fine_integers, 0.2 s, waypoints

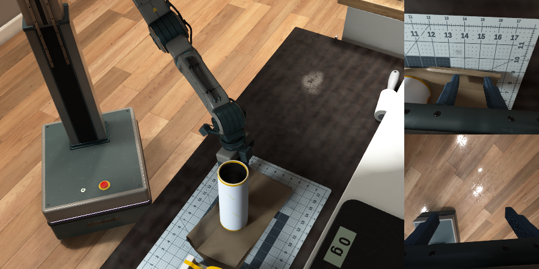R 684 -464 268, 0 0 -100, 0 -100 0, 110. L 663 508 36, 13 11 -99, -67 74 0, 40. Camera 1461 293 1141, -66 10 -75, 22 97 -6
68406,-46407,26824,31404,3,-22,11000,66285,50780,3570,-10704,27832,892,4005

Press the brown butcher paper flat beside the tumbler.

68439,-46411,26796,31405,0,-17,11000,65995,50535,1720,-10703,27825,897,4002
